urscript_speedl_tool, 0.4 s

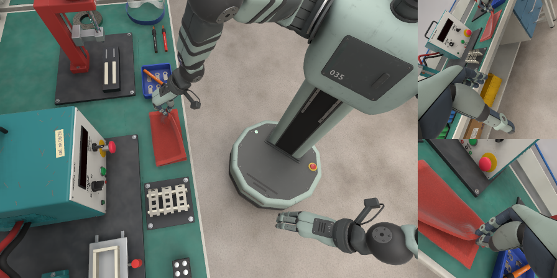R -122 709 420, 1 100 -1, -99 1 -16, 0, tips 10 31 105, 20 39 105, 5 43 106, -8 34 51. L 248 640 57, -1 100 1, 94 1 -35, 81, tips 13 10 103, 18 -89 104, 3 -89 105, -11 -90 102. Camera 760, 3 91 41, 100 -3 0

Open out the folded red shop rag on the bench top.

speedl(in_tool([0.000, 0.027, -0.021, 0.00, 0.00, 0.00]), a=5) # right
rq_move(255) # right
set_thumb([0.000, 0.000, 0.000]) # right
set_index([0.000, 0.000, 0.000]) # right
set_middle([0.000, 0.000, 0.000]) # right
set_ring([0.000, 0.003, -0.007]) # right
speedl(in_tool([0.000, 0.000, 0.000, 0.00, 0.00, 0.00]), a=5) # left
rq_move(0) # left
set_thumb([0.000, 0.000, 0.000]) # left
set_index([0.000, 0.000, 0.000]) # left
set_middle([0.000, 0.000, 0.000]) # left
set_ring([0.000, 0.000, 0.000]) # left
